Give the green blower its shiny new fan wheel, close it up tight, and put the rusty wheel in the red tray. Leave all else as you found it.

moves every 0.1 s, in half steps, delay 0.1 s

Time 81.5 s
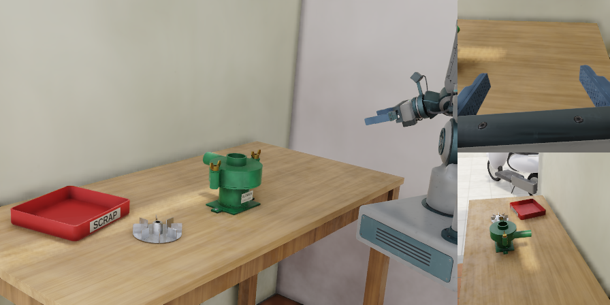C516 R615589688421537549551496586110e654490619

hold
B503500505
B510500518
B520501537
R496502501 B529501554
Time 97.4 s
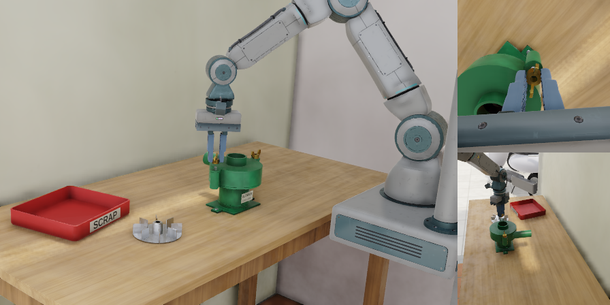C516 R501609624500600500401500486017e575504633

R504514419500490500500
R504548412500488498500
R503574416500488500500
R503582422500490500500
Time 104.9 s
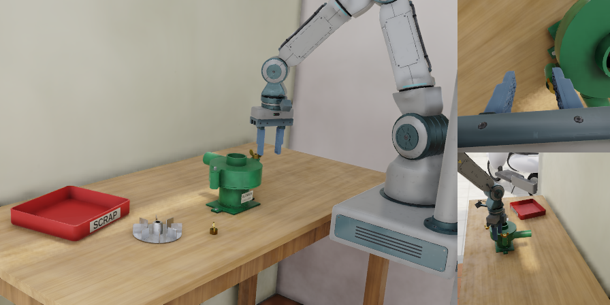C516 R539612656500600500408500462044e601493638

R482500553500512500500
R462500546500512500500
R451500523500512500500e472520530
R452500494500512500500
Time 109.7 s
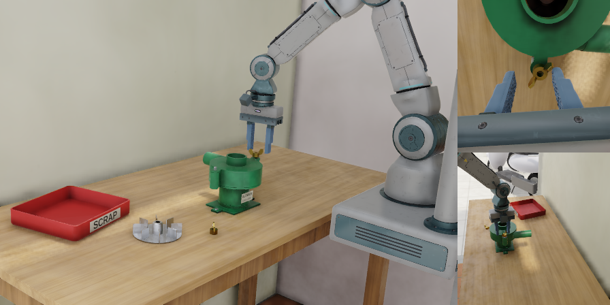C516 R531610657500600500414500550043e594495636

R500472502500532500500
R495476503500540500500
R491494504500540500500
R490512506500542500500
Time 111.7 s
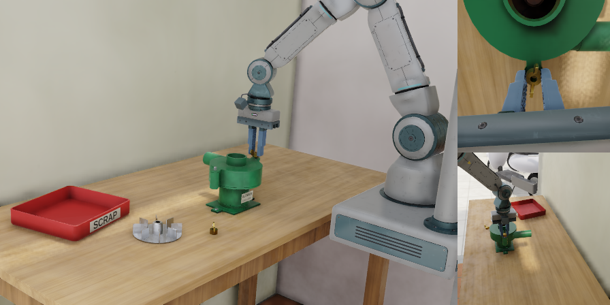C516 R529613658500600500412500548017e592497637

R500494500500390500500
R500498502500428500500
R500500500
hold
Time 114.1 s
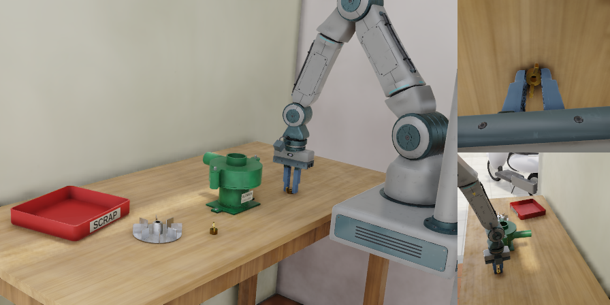C516 R558644674500600500416500554018e589505654

R500502500500500500500
R500498500
hold
hold
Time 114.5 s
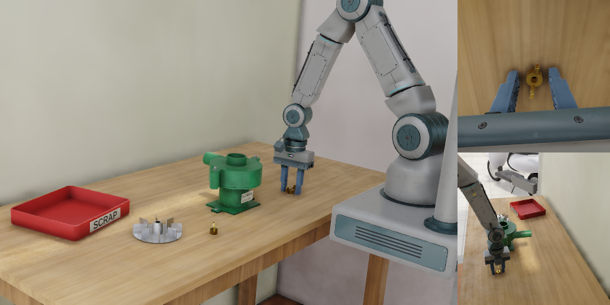C516 R558645674500600500416500554036e589506655

R500474500e520484493
R499448498500502502500e542470482
R490430491492512506500
R478428480483522510500
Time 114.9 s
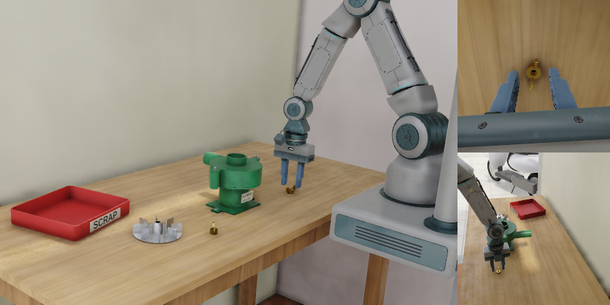C516 R558638673499600499417500555036e593503653

R464428470480528515500
R454430462479530519511
R447434458479530519500
R443438457479530519510
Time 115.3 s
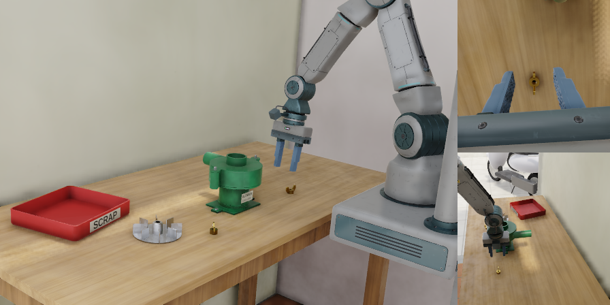C516 R550623667486598487429499571047e604497649

R441442454480530522500
R439444454482530524511
R438446453483530525500
R434450452485530525508
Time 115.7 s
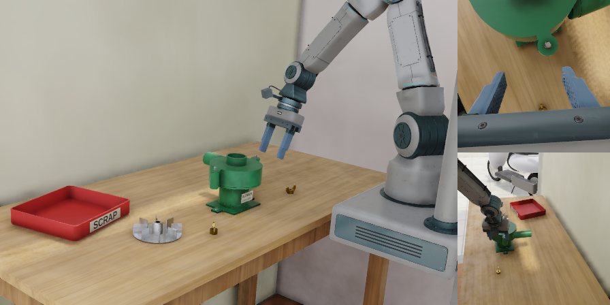C516 R538612658468592479446500584068e609493643

R432454450487530526500e518490480
R432456452487530526500e516494487
R430462451489530526500e512498501
R429474453491530527500e510506525
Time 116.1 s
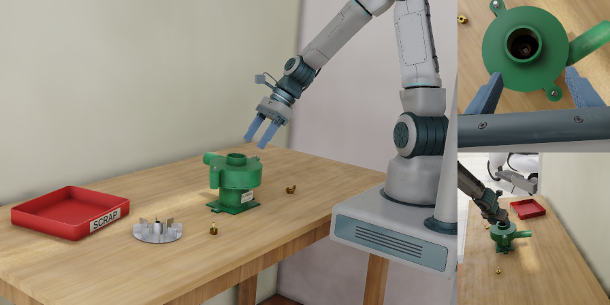C516 R524602648448583481466500594076e613491638

R447494464493524521500
R468514480494516515500
R481522487497512512500
R487512495498510510500
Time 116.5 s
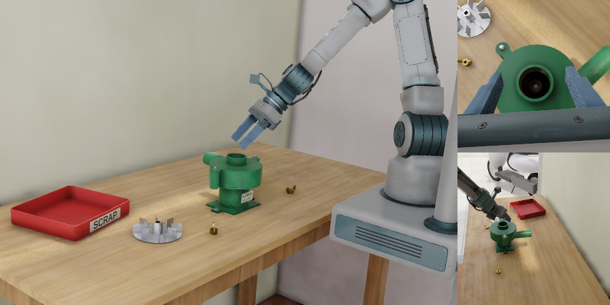C516 R514602641435575487480500598076e615495649

hold
hold
R499500498
hold
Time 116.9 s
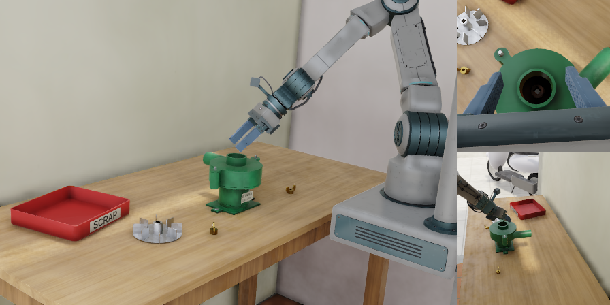C516 R513603641433573488483500599076e619505667

R500510502
R502524500
R503534503500502500500
R501532502
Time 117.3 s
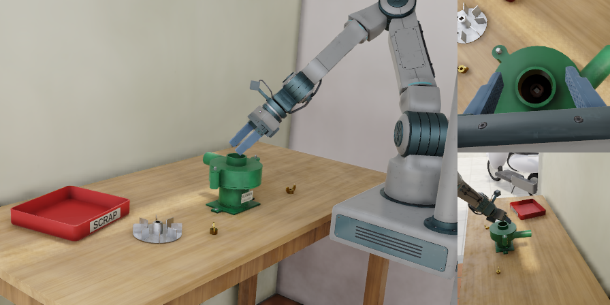C516 R513606641432573488483500599076e618508671

R500530498
R500530498
R502524500
hold
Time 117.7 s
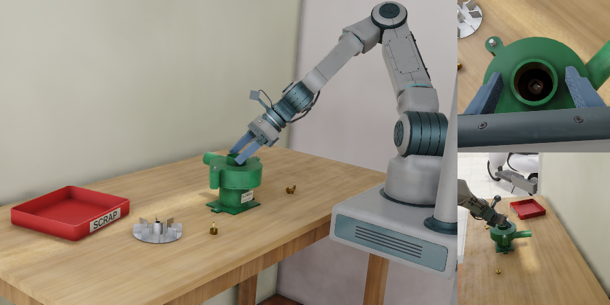C516 R514613641432573489484500599076e617518681

R500502500
R500500500500500500460
R500500500500500500460
R500498500500500500460
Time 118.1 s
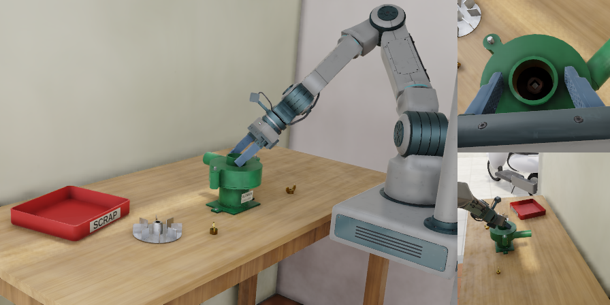C516 R514613641432573489484500599058e616520683

R500498500500500500490
R500498500500500500490
R500492500500500500490
R500480500
R500470500
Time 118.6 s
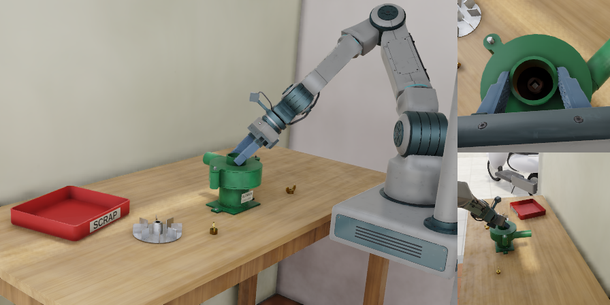C516 R514613641432573489484500599055e616520682

R500466500
R505458512
R510452527
R514448541
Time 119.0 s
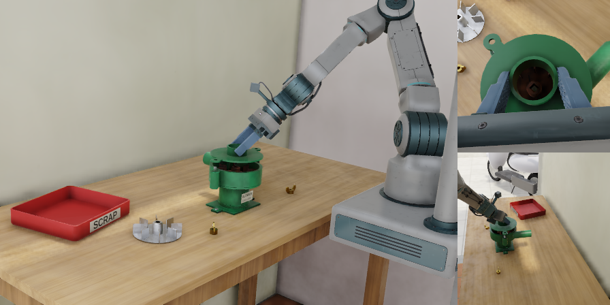C516 R514606643433573489484501599055e618510673

R519456565
R525466589502500500500
R532482603
R533500607
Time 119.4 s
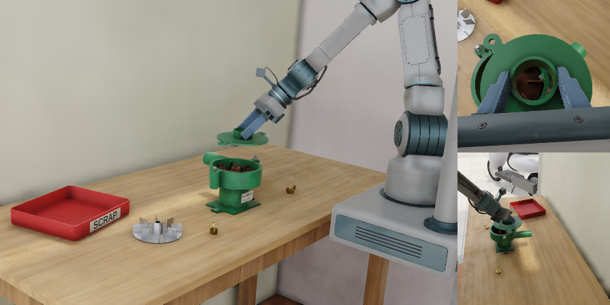C516 R518598657433573489484500599055e620495650

R531518605
R530530602
R529544596
R527558589
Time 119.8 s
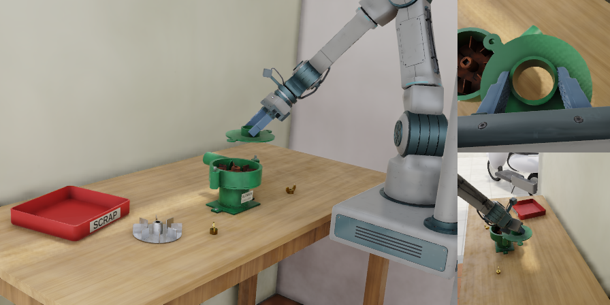C516 R525602678433573489484500599055e621497655

R524572576
R521582565
R518592552
R513600540
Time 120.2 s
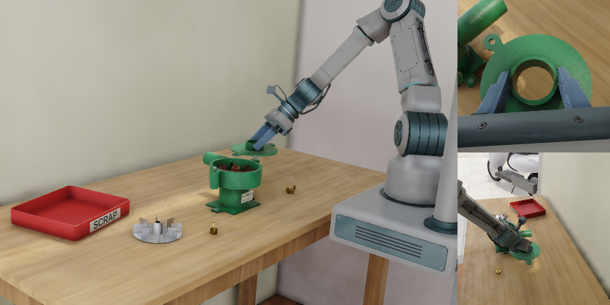C516 R529618693433573489484500599055e623509672

R508598525
R505592514
R505568505
R504542501
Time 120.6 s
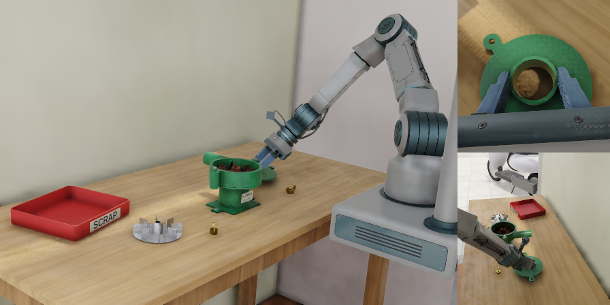C516 R531638698433573489484500599055e625526688

R500516498
R499506498500500500520
hold
hold
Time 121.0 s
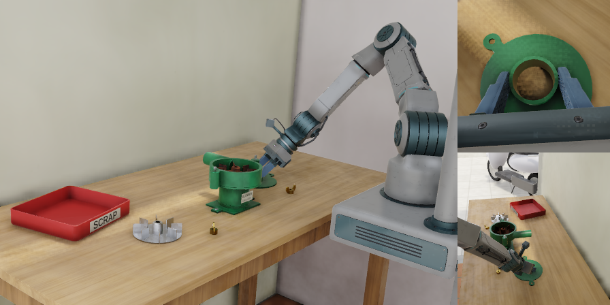C516 R531642698433573488484501599073e626533692

hold
hold
hold
R500474500
R499448496
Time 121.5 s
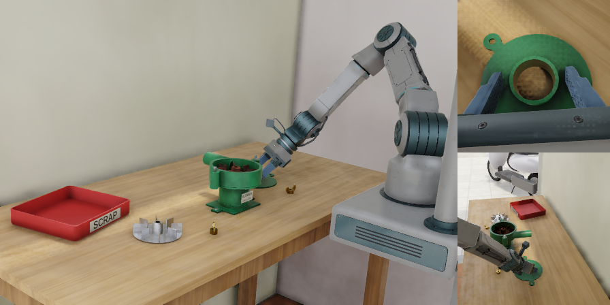C516 R531642698433573488484501599075e626533692

R495426480
R489420462500500500497
R482420442500500498500e494430441
R477428426500500498486e492436440
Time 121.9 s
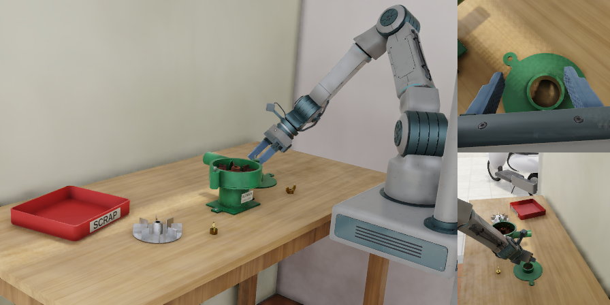C516 R529627693433573489484500599072e624520683

R475436417e490444442
R474442413500498498487e488448441
R472446408e487454443
R470452406500500498487e485460445
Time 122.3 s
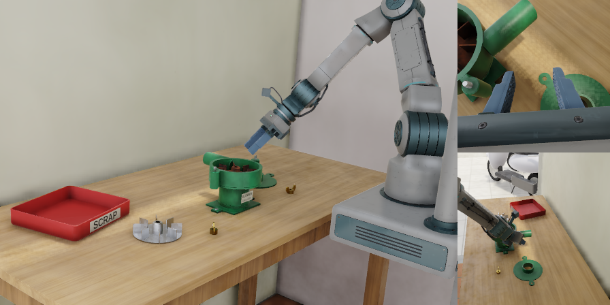C516 R524614676434574489484500599045e623508671

R471458404e485464447
R471462402e483470452
R470470400e482480466
R471484402499500498500e482496491
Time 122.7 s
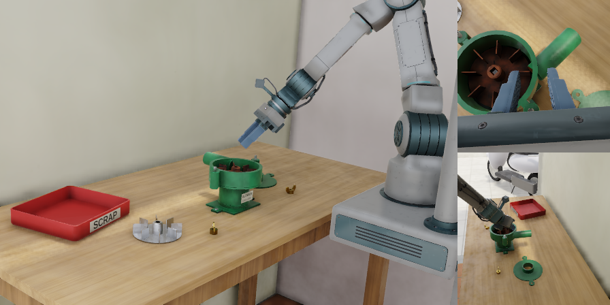C516 R518606656434575490484500599032e619500660

R477508420e482528539
R483526446e482552572
R490522473
hold
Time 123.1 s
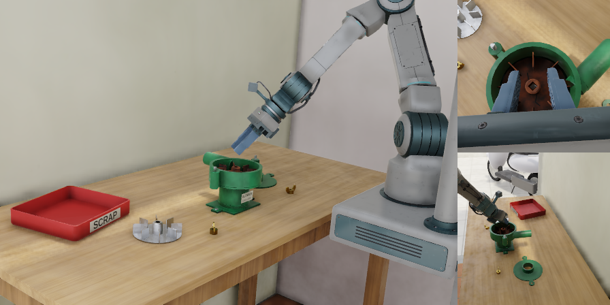C516 R514608642435576489484500599032e615504665

hold
hold
hold
hold
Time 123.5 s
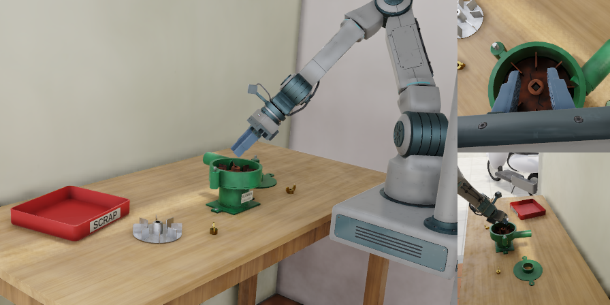C516 R514608641435575489484500599032e615507668

R500526502
R500552502
R499554504
R500540502
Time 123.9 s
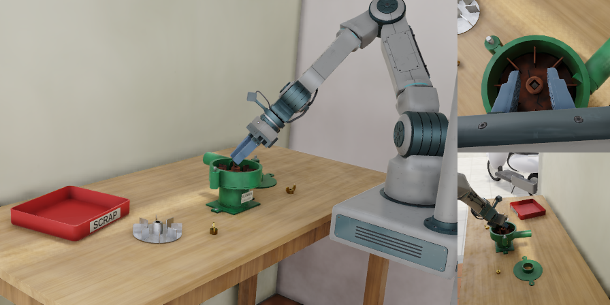C516 R513615641435575489484501599032e614514676

R500530498
R500528498
R500518500
hold
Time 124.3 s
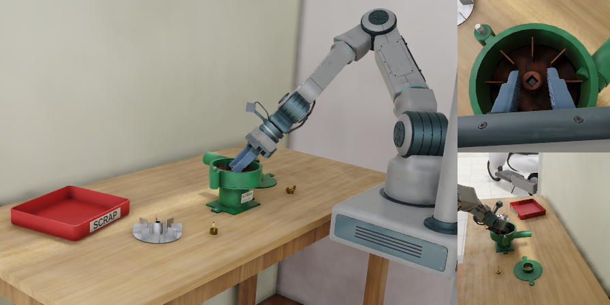C516 R513621641435575489484500599032e611523684

hold
R502500500500500500467
hold
hold
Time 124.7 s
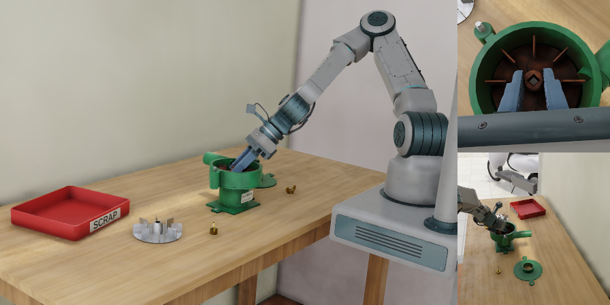C516 R513621641435575489484500599023e611524685

hold
R500498502
R501488502
R501474502
R501460502502500500500
R500448502
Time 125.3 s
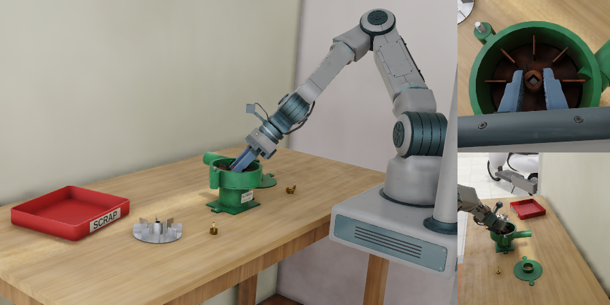C516 R513621641436576489484501599022e611523684

R500446502
R506434501
R506434501
R502450499
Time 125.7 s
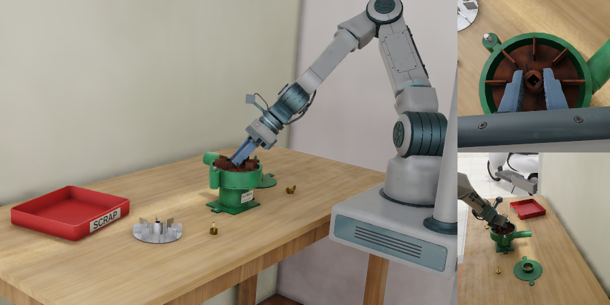C516 R513612641436576489484500599022e613511674

R466478489500498500500
R440474477
R424474466500496500500
R421478463
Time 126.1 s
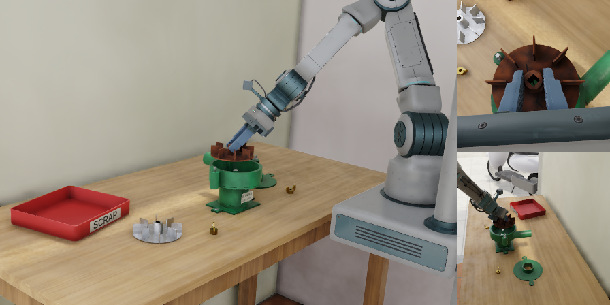C516 R508605640436576489483500599022e609501659

R416490464500496500500e419490422
R408500464
R401504459500496500500
R398510456
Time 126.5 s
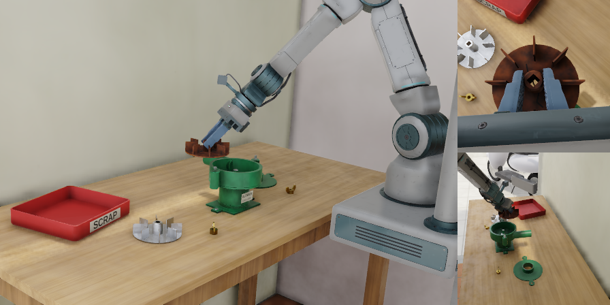C516 R491602632436576487481500598022e592497641

R398512456502496500500
R398516456
R396518455500496500500
R397522458
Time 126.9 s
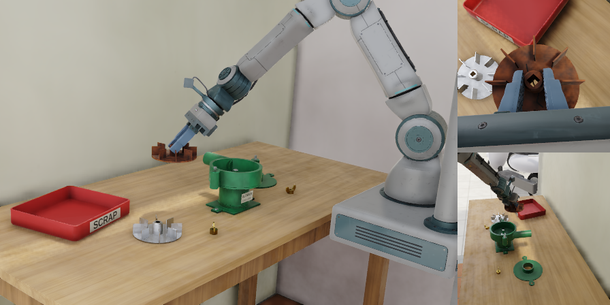C516 R470605624436576486478500598022e574503629

R397524458500496500500
R400526456
R399528458500496502500
R401532461
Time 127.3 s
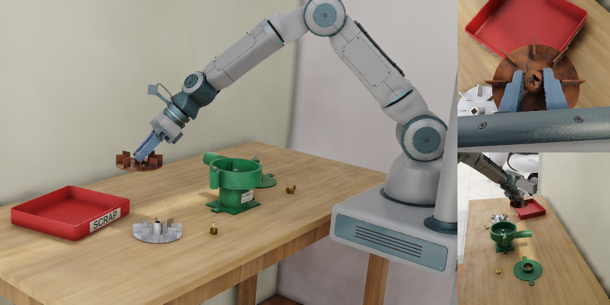C516 R448609615437576484476500597022e558515617

R401538461500496500500
R403544459
R412550463500498502500
R432554475500498502500
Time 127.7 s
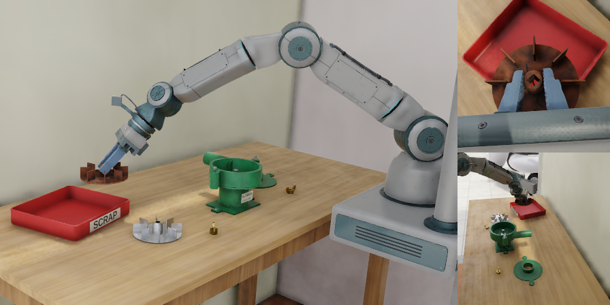C516 R428616607438576482473500596022e544534608

R454552484
R477532494500498502500
hold
R501498502
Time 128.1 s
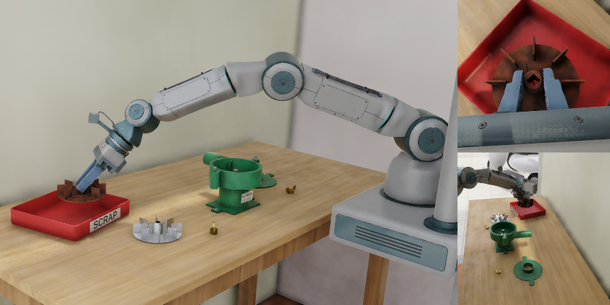C516 R417626602437576481471500596022e536550606

hold
R500504502
R500512502
R500530502
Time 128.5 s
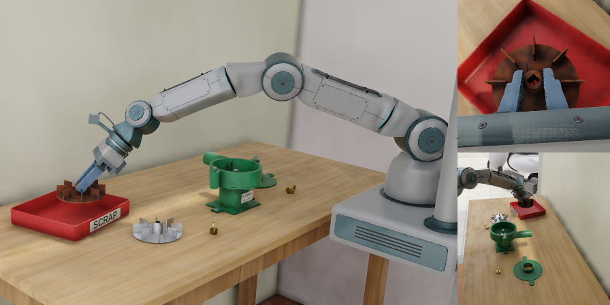C516 R417626602437575481471500596022e536550606

R500556500
R500570500
R500560500
R500538500
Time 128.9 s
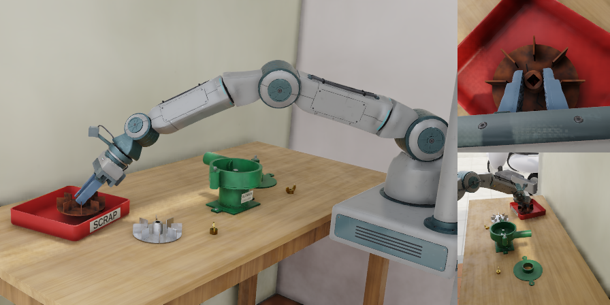C516 R417636603437575481471500596022e535556607

R502516500
R500506500500500500510
hold
hold
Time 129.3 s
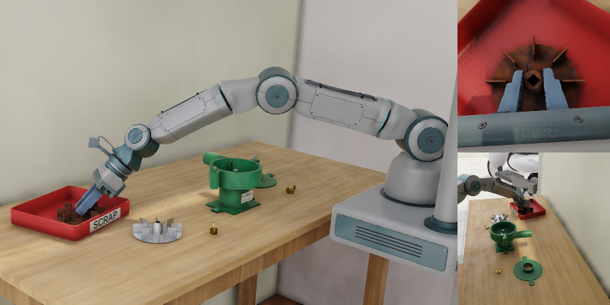C516 R417640603437575481471500596028e534559608

hold
R502498500
hold
hold
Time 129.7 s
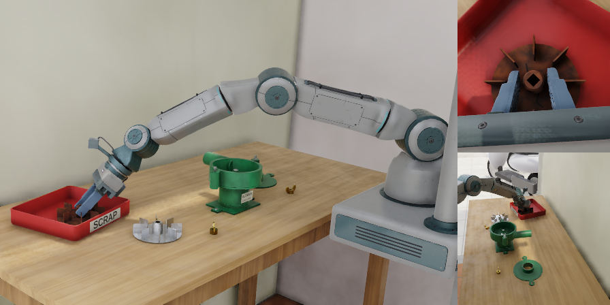C516 R417641603437575481471500596032e534559608

R500468500
R504438499
R523418491
R545426485500498500500
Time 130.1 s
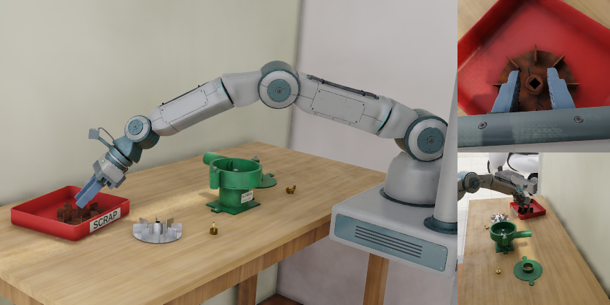C516 R418633602437575481471500596032e535555607

R568438476500496500500
R586456470500494498500
R598474465500494498500
R600486463500494500500
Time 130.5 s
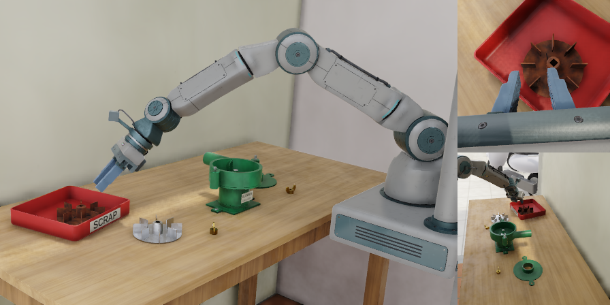C516 R432622597437575480469500595032e543535607

R601496466
R600504465499496498500
R598520465499494498500
R593532468
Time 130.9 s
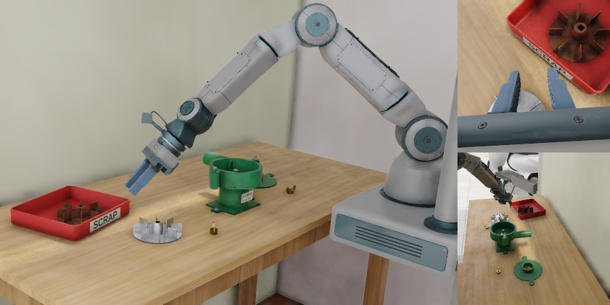C516 R453621589438575477466500594032e553520614

R571544479500496500500e501514577
R545548485500496500500e488528555
R519536490e488526532
Re494512515
